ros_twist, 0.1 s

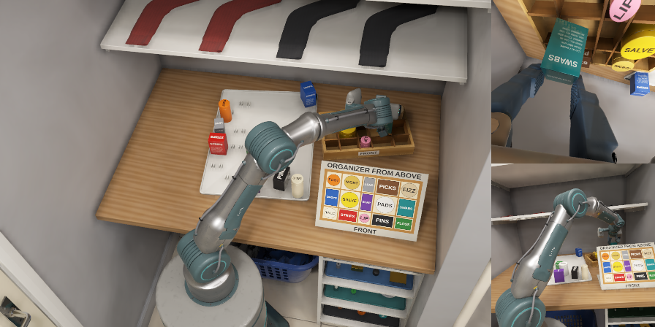R 671 -409 149, 72 2 -69, -4 100 -1, 47. Base. Camera -626 -467 1526, 56 25 -79, 29 -95 -9

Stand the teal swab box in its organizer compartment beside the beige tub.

twist: {linear: {x: 0.047, y: -0.115, z: -0.025}, angular: {x: 0.08, y: -0.14, z: 0.68}}
gripper: {position: 0.044}
cmd_vel: {linear: {x: 0.000, y: 0.000}, angular: {z: 0.00}}
